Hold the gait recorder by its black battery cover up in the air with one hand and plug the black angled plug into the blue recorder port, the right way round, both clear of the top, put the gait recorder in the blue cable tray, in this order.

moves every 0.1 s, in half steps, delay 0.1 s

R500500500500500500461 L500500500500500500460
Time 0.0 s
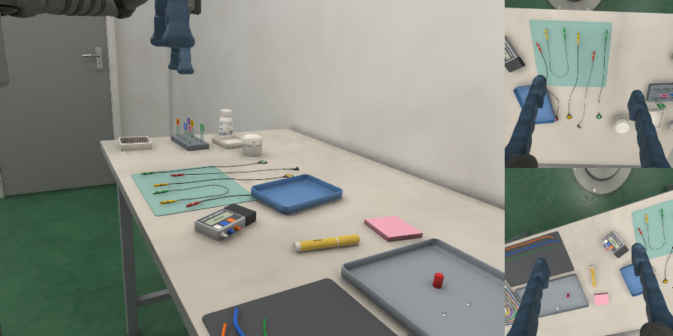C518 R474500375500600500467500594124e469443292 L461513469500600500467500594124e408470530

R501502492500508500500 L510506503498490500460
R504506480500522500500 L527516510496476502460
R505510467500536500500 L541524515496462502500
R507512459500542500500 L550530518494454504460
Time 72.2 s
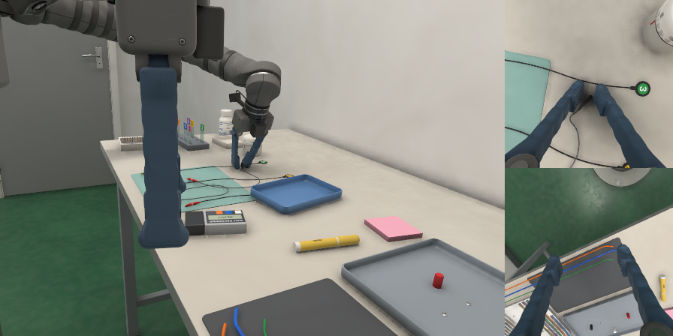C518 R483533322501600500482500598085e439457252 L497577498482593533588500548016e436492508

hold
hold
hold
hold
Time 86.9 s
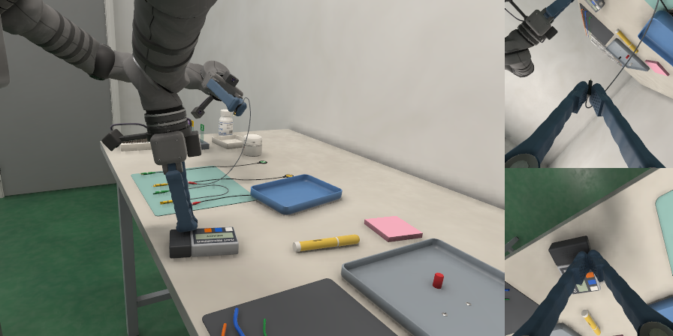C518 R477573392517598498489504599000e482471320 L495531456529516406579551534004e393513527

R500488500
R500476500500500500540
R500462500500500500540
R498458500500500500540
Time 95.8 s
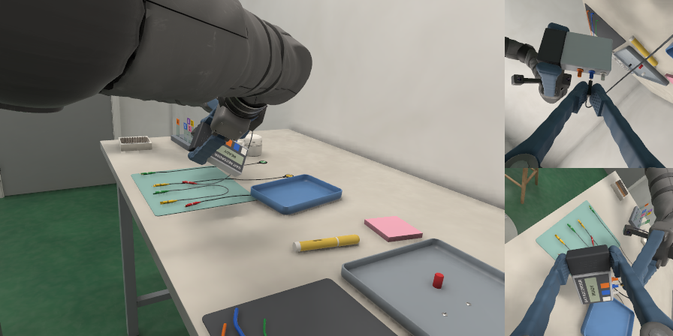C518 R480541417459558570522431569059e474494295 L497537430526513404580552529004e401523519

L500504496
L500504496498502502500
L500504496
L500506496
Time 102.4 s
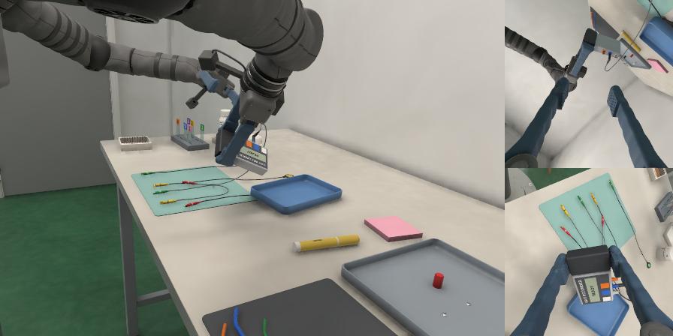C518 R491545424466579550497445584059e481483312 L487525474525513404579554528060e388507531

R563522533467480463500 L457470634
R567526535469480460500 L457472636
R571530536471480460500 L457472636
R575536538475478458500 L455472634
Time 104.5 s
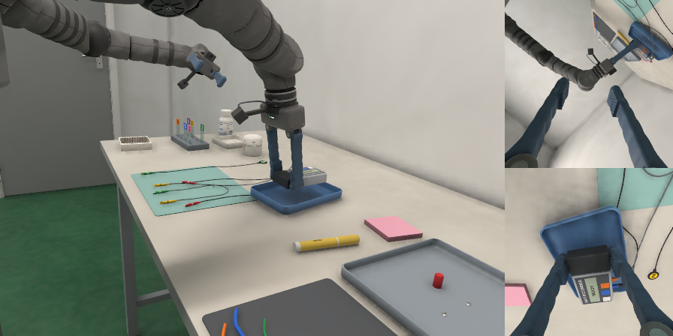C518 R523567440515599508450500587059e475478365 L474517513525512404580554528060e386497535

R502536500
R500532500
R500524500
hold
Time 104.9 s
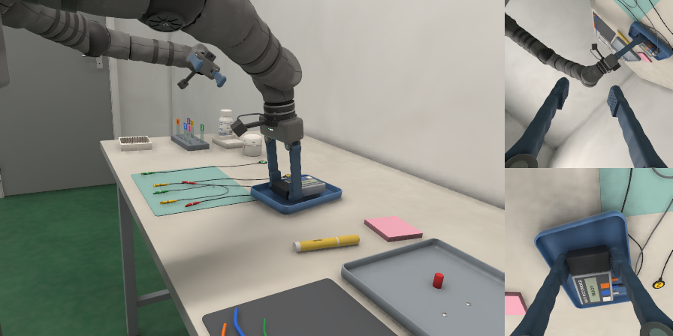C518 R523574440515598508450500587059e474482366 L474517513525512404579554528060e386497535

hold
hold
hold
R500500500
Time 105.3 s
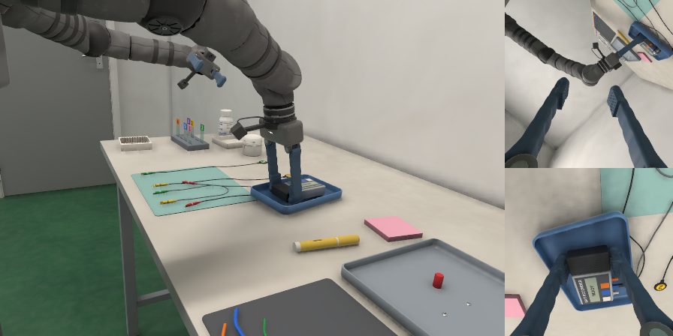C518 R524575440515598508450501587059e474483367 L474517513525512404579554528060e386497535

R500502500
R500504500
R500504500
R500506500
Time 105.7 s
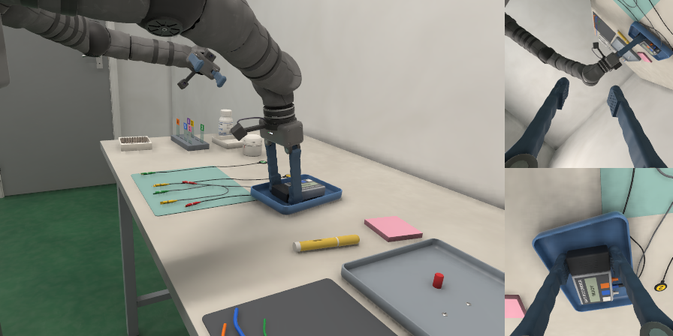C518 R524575440515598508450500587059e474484367 L474517513525512404579554528060e386497535

R500506500
R500506500
R500508500
R500500500
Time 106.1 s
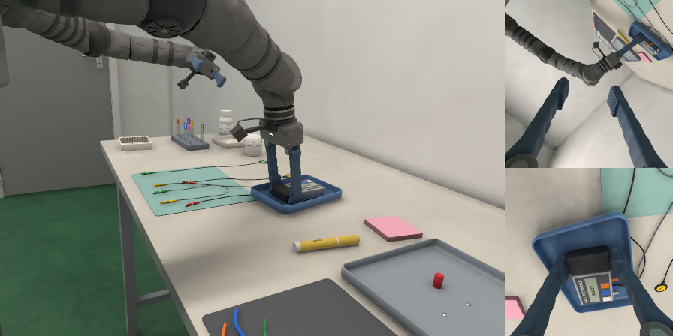C518 R524576440515598509450500587059e474484367 L474517513525512404580554528060e386497535

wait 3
R500500500
hold
R500500500500500500511
hold
R500500500
hold
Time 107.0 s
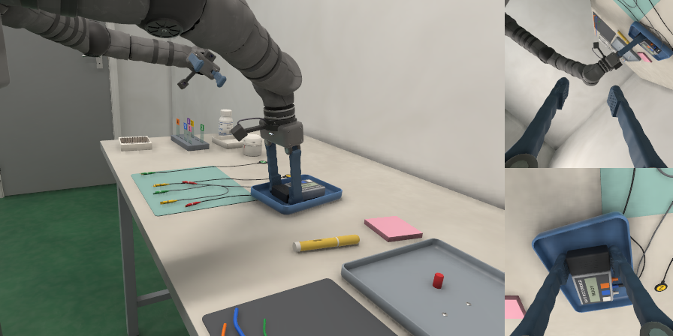C518 R524576440515598509450500587059e474484367 L474517513525512404579554528060e386497535

R500496500
R500486500
R500476500
R500468500
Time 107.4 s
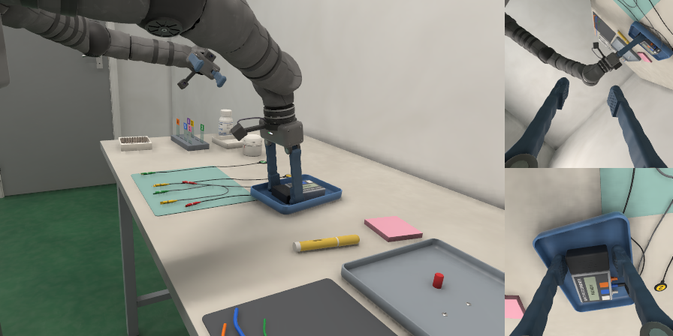C518 R524575440515598509450500587070e474484367 L474517513525512404579554528060e386497535

R500456500500500500510
R502428500
R497402492
R490382477
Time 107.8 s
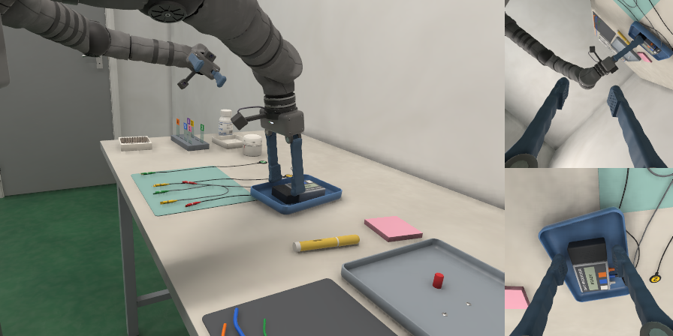C518 R524568440516598509450500587070e475479365 L474517513525512404579554528060e386497535

R480380455
R472390430
R463402411
R458410399
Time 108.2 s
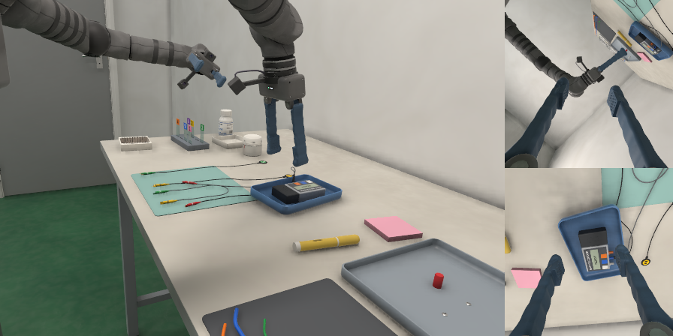C518 R521550435516598509450500587080e478464355 L474517513525512404580554528060e386497535

R460420403
R470446432
R483472461
hold
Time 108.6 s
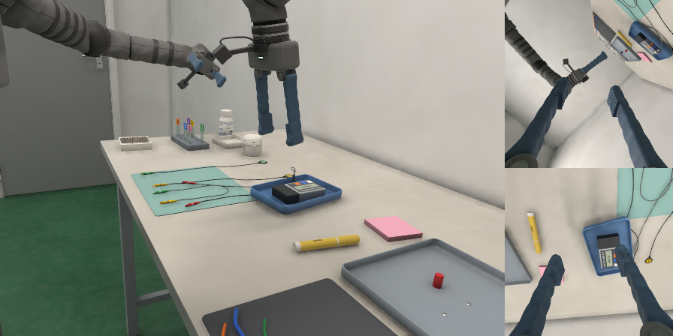C518 R516537420517598509450500587080e479452338 L474517513525512404580554528060e386497535

hold
hold
hold
hold
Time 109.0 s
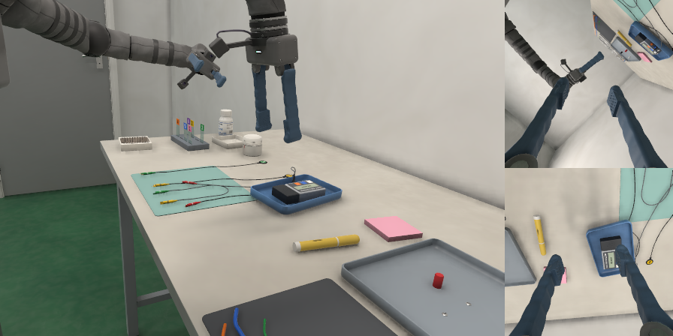C518 R515536419515598509450500587080e479451336 L474517513525512404579554528060e386497535

hold
hold
hold
hold
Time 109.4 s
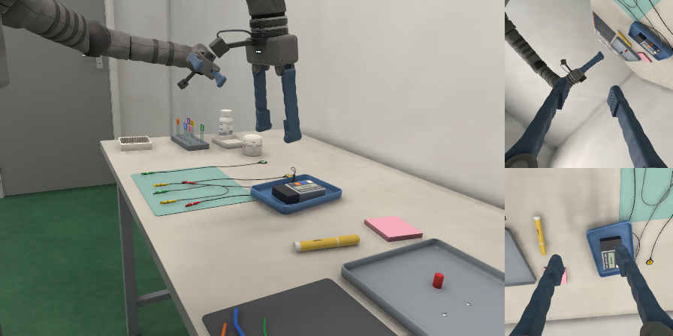C518 R515536418515598509450500587080e479451336 L474517513525512404579554528060e386497535

hold
hold
hold
hold
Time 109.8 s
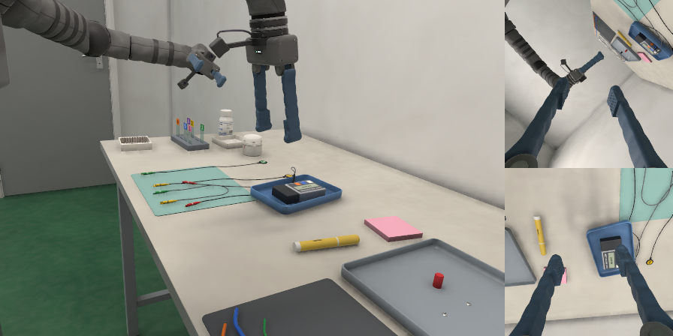C518 R515536419515598509450500587080e479451336 L474517513525512404580554528060e386497535

hold
hold
hold
hold
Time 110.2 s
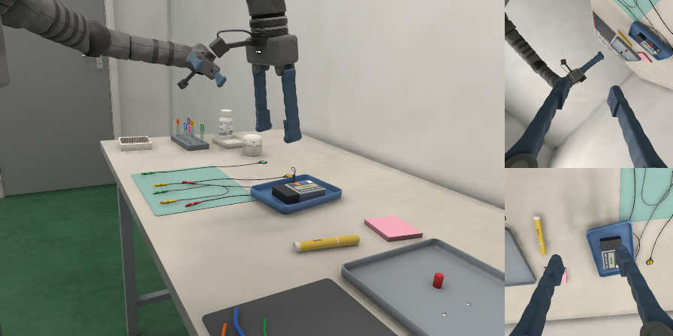C518 R515536419515598509450500587080e479451336 L474517513525512404580554528060e386497535

done
